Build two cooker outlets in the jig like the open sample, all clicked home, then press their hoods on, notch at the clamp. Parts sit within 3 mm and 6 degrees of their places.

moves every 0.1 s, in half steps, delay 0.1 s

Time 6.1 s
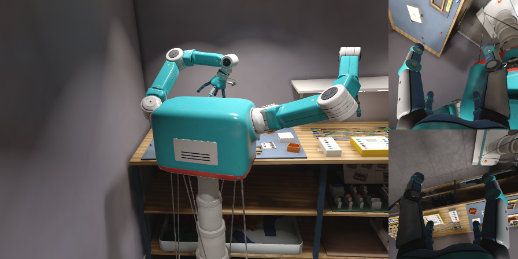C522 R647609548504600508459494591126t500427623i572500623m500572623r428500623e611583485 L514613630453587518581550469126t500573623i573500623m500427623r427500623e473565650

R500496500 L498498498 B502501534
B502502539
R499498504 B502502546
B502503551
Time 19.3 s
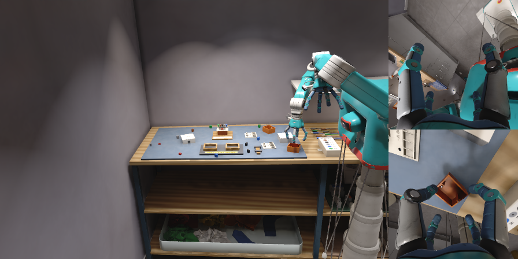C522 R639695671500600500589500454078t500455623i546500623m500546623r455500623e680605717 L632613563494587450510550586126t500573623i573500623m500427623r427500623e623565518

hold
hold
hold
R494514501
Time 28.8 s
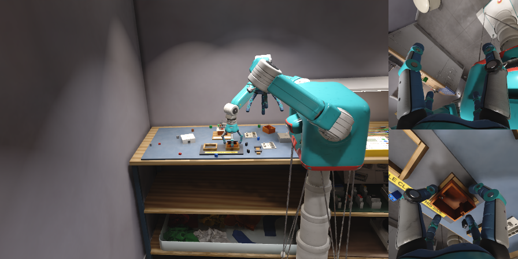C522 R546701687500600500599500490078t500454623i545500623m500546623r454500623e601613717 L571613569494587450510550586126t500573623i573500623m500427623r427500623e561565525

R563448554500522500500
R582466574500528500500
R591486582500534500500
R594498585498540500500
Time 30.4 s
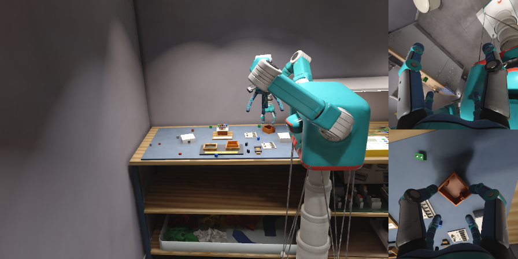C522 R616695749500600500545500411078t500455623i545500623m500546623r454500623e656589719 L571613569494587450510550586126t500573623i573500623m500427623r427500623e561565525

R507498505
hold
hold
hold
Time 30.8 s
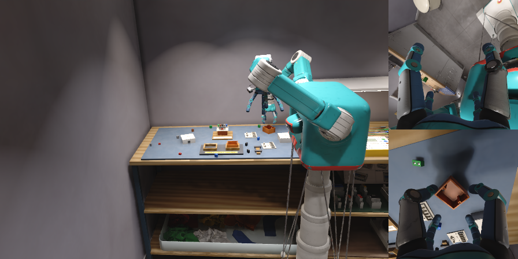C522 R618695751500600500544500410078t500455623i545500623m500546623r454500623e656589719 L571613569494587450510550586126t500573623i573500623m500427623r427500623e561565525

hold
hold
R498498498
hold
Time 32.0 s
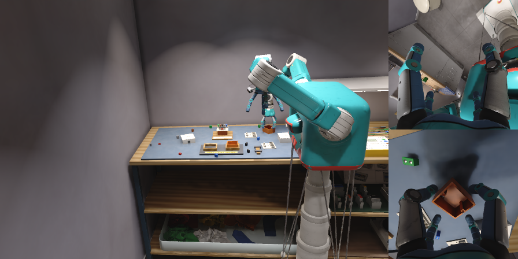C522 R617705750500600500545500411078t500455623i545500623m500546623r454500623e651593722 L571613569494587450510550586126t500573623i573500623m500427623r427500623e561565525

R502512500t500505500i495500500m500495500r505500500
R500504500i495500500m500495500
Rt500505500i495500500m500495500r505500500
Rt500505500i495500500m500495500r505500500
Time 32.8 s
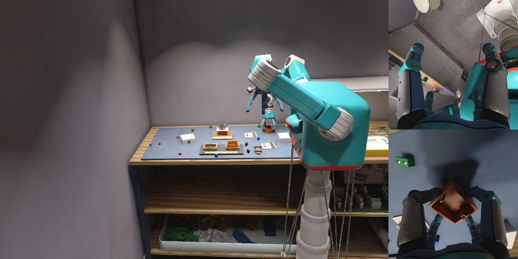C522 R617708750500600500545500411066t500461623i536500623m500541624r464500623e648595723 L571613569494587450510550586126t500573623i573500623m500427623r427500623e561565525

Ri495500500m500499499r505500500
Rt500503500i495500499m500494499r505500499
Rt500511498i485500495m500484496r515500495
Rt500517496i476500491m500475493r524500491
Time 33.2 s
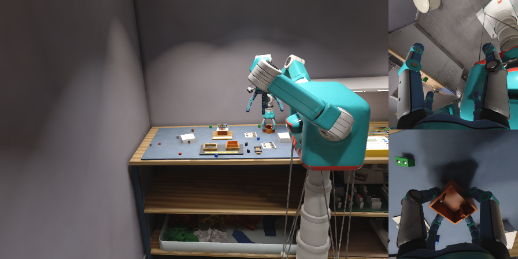C522 R617708750500600500545500411065t500461623i534500623m500540623r466500624e648595723 L571613569494587450510550586126t500573623i573500623m500427623r427500623e561565525

R500496498t500518495i474500490m500473492r526500490
R500478498500498500500m500474492
R494456497500496500500
R474436485500492500500
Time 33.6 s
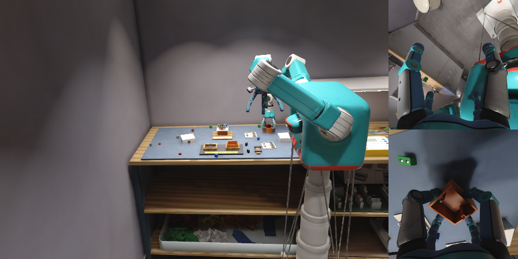C522 R616705750500600500546500411062t500463623i533500623m500538623r467500623e649594722 L571613569494587450510550586126t500573623i573500623m500427623r427500623e561565525

R451428471500486500500
R425444456500482500500
R406466446500478500500
R397484440500474500500
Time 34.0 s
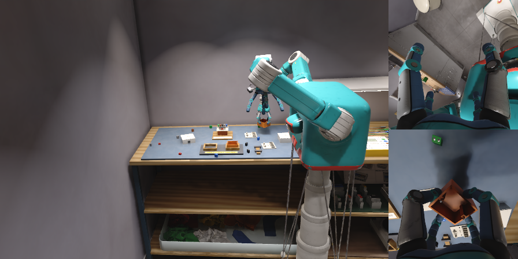C522 R604693743500600500556500417062t500463623i533500623m500538623r467500623e653590720 L571613569494587450510550586126t500573623i573500623m500427623r427500623e561565525

R397492440500472500500
R398494438500472500500
R399494439500472500500
R399494441500470500500
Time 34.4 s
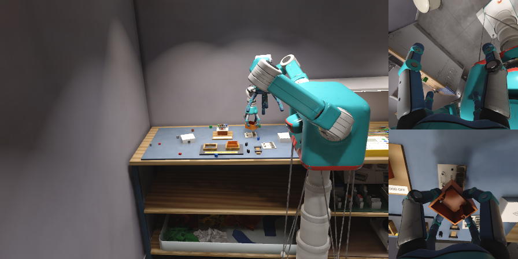C522 R581691730500600500572500430062t500463623i533500623m500538623r467500623e642595723 L571613569494587450510550586126t500573623i573500623m500427623r427500623e561565525

R399494441500468500500
R398494438500468500500e410526491
R397494440500468502500
R397492440500468502500
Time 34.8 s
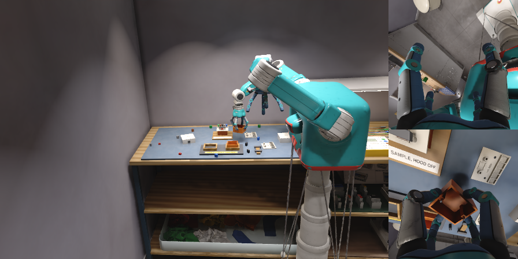C522 R558690718501600500586500449062t500463623i533500623m500538623r467500623e624602724 L571613569494587450510550586126t500573623i573500623m500427623r427500623e561565525

R399494441500470500500
R399494441500472500500
R399494439500472500500
R399496439500474502500
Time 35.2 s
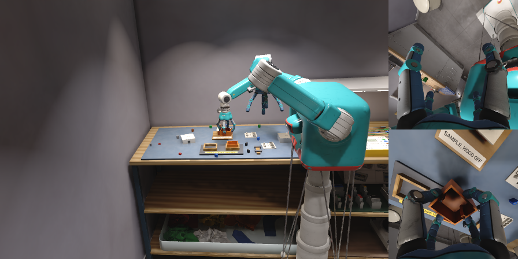C522 R536690705501600500595499469062t500463623i533500623m500538623r467500623e604608718 L571613569494587450510550586126t500573623i573500623m500427623r427500623e561565525

R401502441500478502500
R412516447500482502500
R429530456502484500500
R456536474502490500500
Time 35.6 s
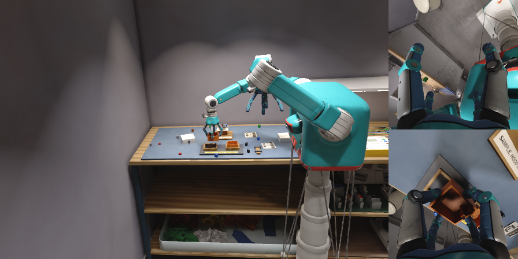C522 R515692693500600500599500485062t500463623i533500623m500538623r467500623e585615705 L570613569494587450510550586126t500573623i573500623m500427623r427500623e561565525

R482532488500494502500
R496518499
hold
hold
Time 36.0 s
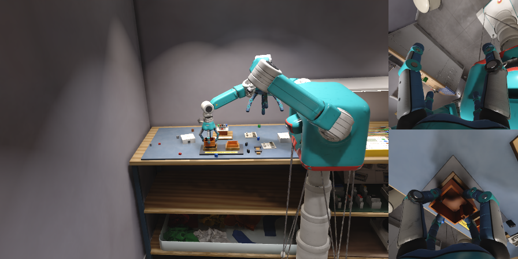C522 R510698691500600500599500489062t500463623i533500623m500538623r467500623e578621699 L571613569494587450510550586126t500573623i573500623m500427623r427500623e561565525

hold
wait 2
R504496501
R504496501
hold
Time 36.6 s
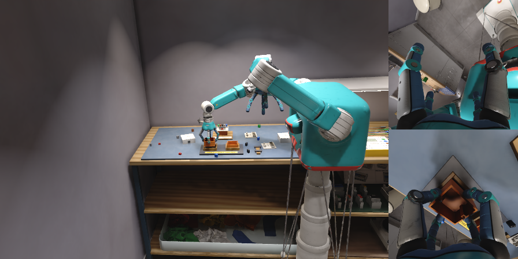C522 R510698691500600500599500489062t500463623i533500623m500538623r467500623e579621699 L571613569494587450510550586126t500573623i573500623m500427623r427500623e561565525

hold
R504502501
R506512501
R506520501
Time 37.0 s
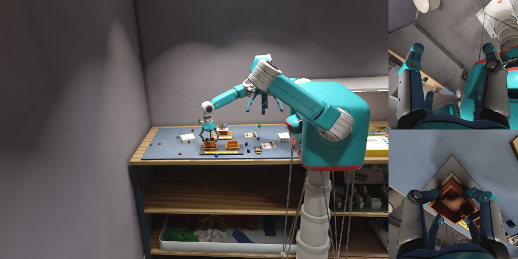C522 R511699691500600500599500489062t500463623i533500623m500538623r467500623e579621699 L571613569494587450510550586126t500573623i573500623m500427623r427500623e561565525

R502526498
R502524498
R502520500
R502508500
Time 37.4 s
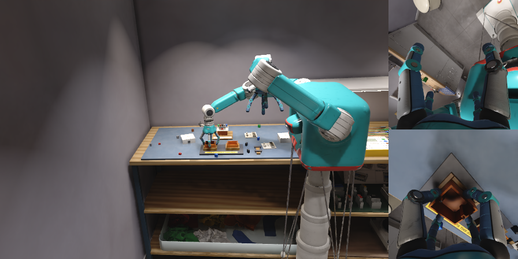C522 R511705691500600500599500489062t500463623i532500623m500538623r467500623e578624698 L570613569494587450510550586126t500573623i573500623m500427623r427500623e561565525

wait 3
R502500500t500509498i487500497m500487497r513500497
R502498500t500499500i499500500m500499500r501500500
Rt500498500i501500500m500501500r499500500
R502498500t500497500i502500500m500502500r498500500
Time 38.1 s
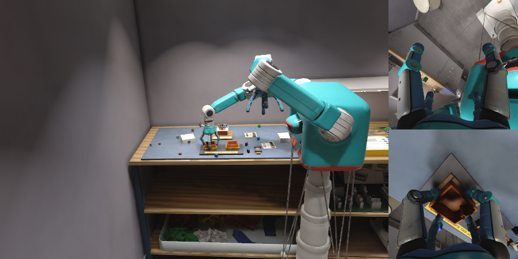C522 R511705691500600500599500489065t500462623i534500623m500540623r466500623e578625698 L571613569494587450510550586126t500573623i573500623m500427623r427500623e561565525

Rt500497500i503500500m500503500r497500500
Rt500493500i511500500m500508500r489500500
Ri511500500m500507500r489500500
Rt500497500m500503500r492500500
Ri504500500
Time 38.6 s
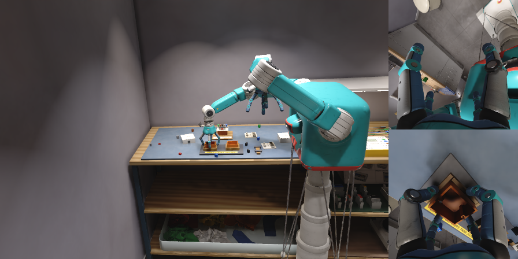C522 R511705691500600500599500489077t500455623i542500623m500546623r458500623e578625698 L571613569494587450510550586126t500573623i573500623m500427623r427500623e561565525

R500494498
R500484500
R502472500
R502458500
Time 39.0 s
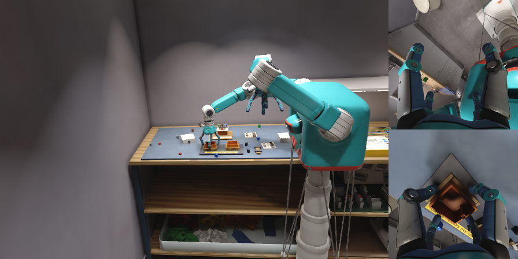C522 R511704691500600500599500489078t500455623i545500623m500546623r455500623e578624698 L571613569494587450510550586126t500573623i573500623m500427623r427500623e561565525

R502450498
R502458498
R502470500
R502484500
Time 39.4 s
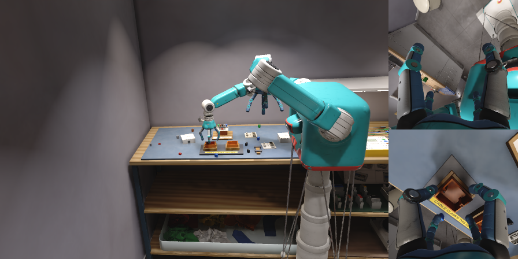C522 R511695691500600500599500489078t500455623i545500623m500546623r454500623e580619700 L571613569494587450510550586126t500573623i573500623m500427623r427500623e561565525

hold
hold
Rt500499500
Rt500495501i507500501m500504501r493500501
Rt500487503i522500500m500512502r478500500
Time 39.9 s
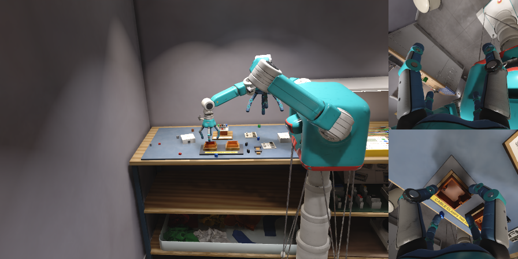C522 R511694691500600500599500489078t500454623i546500623m500546623r454500623e580618700 L571613569494587450510550586126t500573623i573500623m500427623r427500623e561565525

Rt500480502i537500494m500521501r463500494
Rt500481500i539500488m500522499r461500488
Rt500485498m500516498
hold
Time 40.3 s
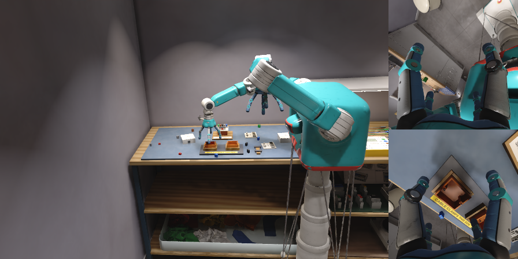C522 R511694691500600500599500489120t500433625i583500618m500567624r417500618e580618700 L571613569494587450510550586126t500573623i573500623m500427623r427500623e561565525

Ri508500494r491500494
Ri507500495r493500495
R504496501t500504500m500496500
R520498500t500512500m500488500e508488512
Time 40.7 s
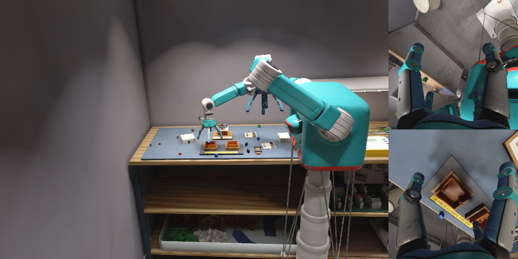C522 R511694691500600500599500489126t500428623i594500610m500572623r405500609e580618700 L571613569494587450510550586126t500573623i573500623m500427623r427500623e561565525

R542500502500498500500t500512500m500488500
R572500505t500510499m500489499
R598504508498498500500t500507500m500489500
R611504506498496500500t500505500m500489500
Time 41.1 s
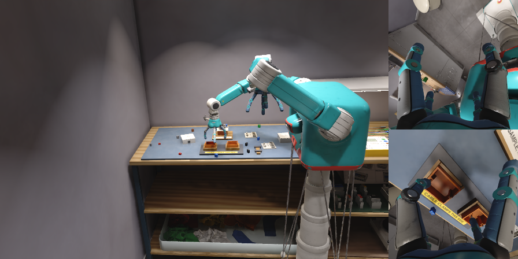C522 R522694692500600500600500490104t500441623i596500608m500558623r405500610e586615706 L570613569494587450510550586126t500573623i573500623m500427623r427500623e561565525

R615504505500494498500t500505500m500488500
R615504505500494498500t500506500m500488500
R617504505500494500500t500507500m500488500
R617504505498494500500t500508500m500488500
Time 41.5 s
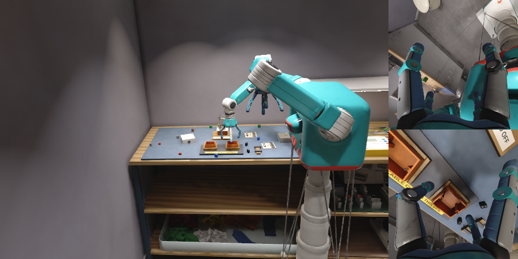C522 R547696693500600500600500494084t500448623i596500608m500545623r405500610e603609718 L571613569494587450510550586126t500573623i573500623m500427623r427500623e561565525

R617504503t500508500m500488500
R615504505500496498500t500508500m500488500
R613504505500494498500t500508500m500488500
R603504505t500512500m500495500
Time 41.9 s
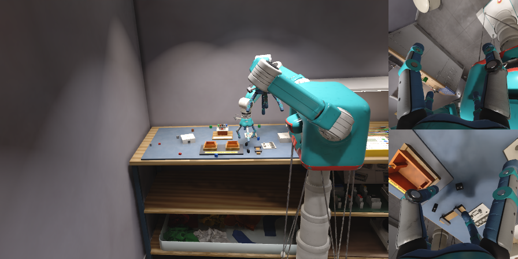C522 R572697693500600500600500498061t500457623i596500608m500532623r405500610e622604723 L571613569494587450510550586126t500573623i573500623m500427623r427500623e561565525

R591504505498498500500t500512500m500494500
R569502503500498500500t500513500
R544500502500498500500t500502499m500495499
R522500502t500507497i498500502m500487495r501500500
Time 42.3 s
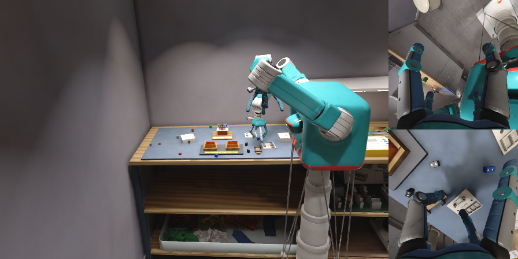C522 R589698694500600500600500500040t500472624i596500608m500525623r405500610e636599724 L571613569494587450510550586126t500573623i573500623m500427623r427500623e561565525

Rt500503499i499500500m500497499r499500499
Rt500510497i498500501m500490496r500500499
Rt500513496i496500503m500486494r501500501
R500496498t500498501i502500498m500504501r497500497
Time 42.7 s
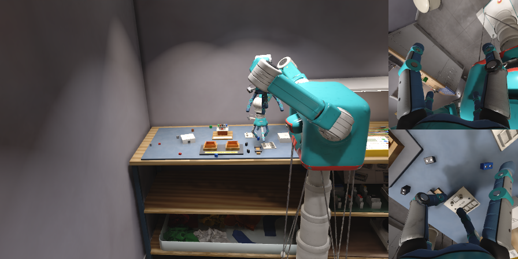C522 R591699694500600500600500500025t500478621i593500612m500516620r407500612e638599724 L571613569494587450510550586126t500573623i573500623m500427623r427500623e561565525

Rt500496503i503500497m500510504r497500497
Ri504500497 B496500500
Rr498500498 B484500500
Ri502500498r496500496 B470500500
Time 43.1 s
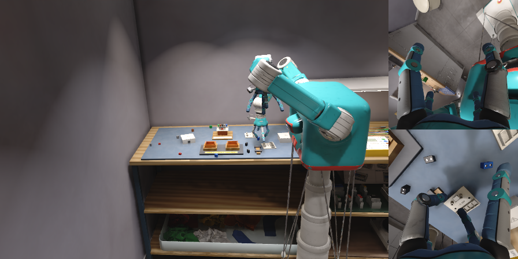C522 R592699694501600500600499500032t500476623i592500613m500522623r408500612e638599724 L571613569495587450510550586126t500573623i573500623m500427623r427500623e562565525

Ri503500497 B462500500
R510496500i503500497 B464500500
B475500500
hold
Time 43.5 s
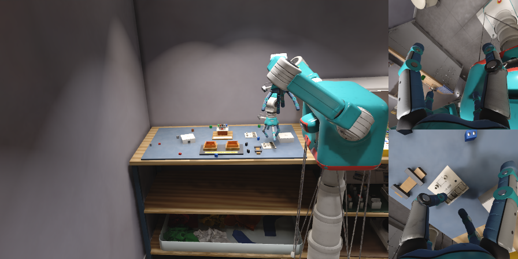C522 R609698692500600500600500500034t500476623i595500610m500523623r408500612e652599723 L589612567494587450509550586126t500573623i573500623m500427623r427500623e576565523

hold
hold
hold
hold
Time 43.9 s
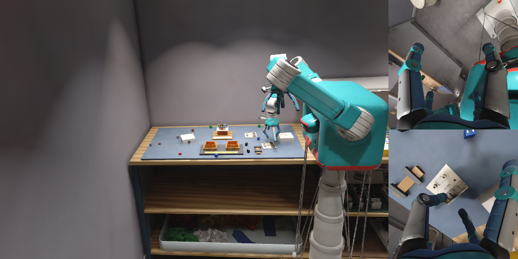C522 R608699692501600500600499500034t500476623i596500609m500523623r408500612e655599722 L588613567495587450510550586126t500573623i573500623m500427623r427500623e579565523

hold
hold
hold
hold
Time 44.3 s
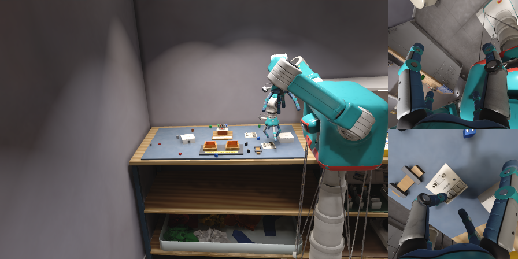C522 R608699692501600500600499500034t500476623i596500609m500523623r408500612e655599722 L588613567494587450510550586126t500573623i573500623m500427623r427500623e579565523

hold
hold
hold
R500516498
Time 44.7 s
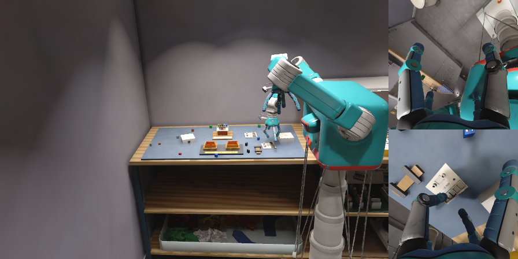C522 R608699692500600500600500500034t500476623i596500609m500523623r408500612e655599722 L588613567494587450510550586126t500573623i573500623m500427623r427500623e579565523

R501536496500498500500
R501548496
R500550498500498500500
R500540500
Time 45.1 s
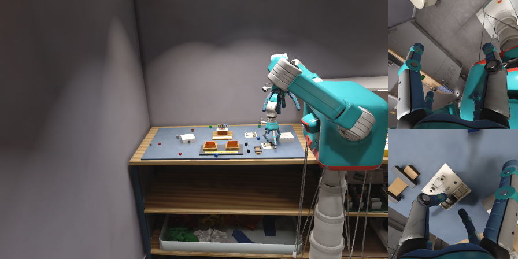C522 R608707692501600500600499501034t500476623i596500609m500523623r408500612e651603723 L588613567494587450510550586126t500573623i573500623m500427623r427500623e579565523

R502526500t500504500m500496500
R502512500t500505500m500495500
R502504500t500505500m500495500
R502504500t500505500m500499500
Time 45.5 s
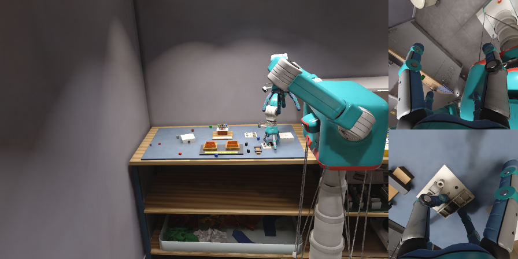C522 R608712692500600500600500502028t500480623i596500609m500521624r408500612e648607723 L588613567494587450510550586126t500573623i573500623m500427623r427500623e579565523

R502504500500500500500t500505500
Rt500504500
Rt500504500
Rt500504500
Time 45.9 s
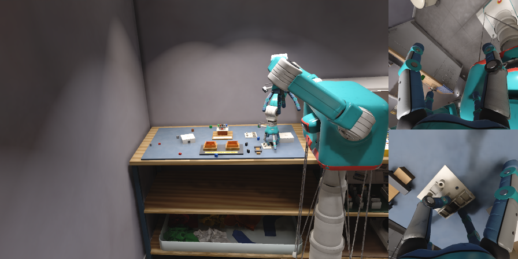C522 R608712692500600500600500502024t500485623i596500609m500522624r408500612e648607723 L588613567494587450510550586126t500573623i573500623m500427623r427500623e579565523

Rt500504500
Rt500501499m500494498
Rt500505497i497500503m500487495r498500498
R506500501t500509495i495500504m500481492r501500501
R504480501500496498500t500510495i495500504m500481491r504500503
R496456501500490500500i495500504r504500503
